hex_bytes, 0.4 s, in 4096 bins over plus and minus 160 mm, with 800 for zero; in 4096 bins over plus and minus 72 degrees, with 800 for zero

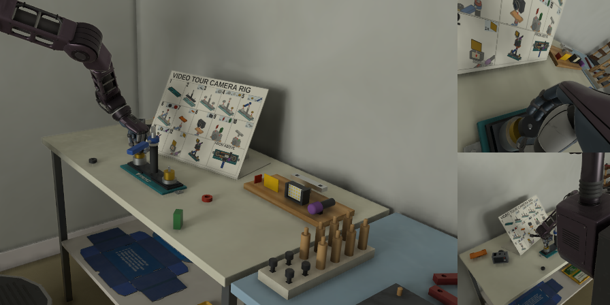R -272 567 1572, 0 100 -1, 96 -1 -27, 32, tips 12 17 104, 20 62 105, 5 62 105, -8 34 51, -18 33 46. Base. Camera 636, 1 34 94, 100 -3 0

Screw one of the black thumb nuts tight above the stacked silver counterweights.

8027F58097FF8053BC9A37FE7F580E800800800800800800801801811800800800800800800
